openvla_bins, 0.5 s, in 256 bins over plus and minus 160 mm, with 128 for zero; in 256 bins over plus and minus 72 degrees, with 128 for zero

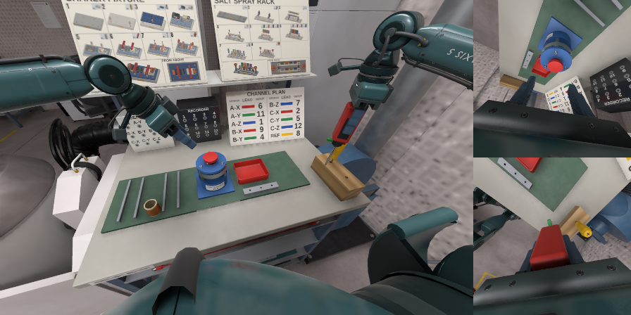R 315 -91 448, 0 75 66, 39 -61 69, 42. L -143 -57 448, 43 45 78, -55 -56 62, 64. Base. Head -15 42. Camera 520, 0 -74 -67

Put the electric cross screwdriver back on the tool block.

201 142 138 128 83 89 74 161 147 186 98 89 146 149 128 128 128 128 128
